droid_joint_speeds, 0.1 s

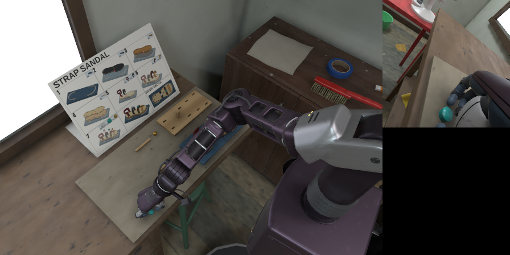R joints 60 29 -98 106 38 -44 33, 409 46 6, 0 0 -100, 51 86 0, 16, tips 14 19 90, 14 60 91, 5 37 62, -8 33 56, -18 33 50. Torso joints 734. Base. Camera 137 290 960, 30 -50 -81, -84 -54 3

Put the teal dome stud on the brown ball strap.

[0.00, 0.00, 0.00, 0.00, 0.00, 0.00, 0.00, 0.85, -0.004, 0.038, 0.001, 0.000, -0.042, -0.004, 0.000, 0.000, 0.000, 0.000, 0.000, 0.000, 0.000, 0.000, 0.000, 0.000, 0.000, 0.000, 0.00]
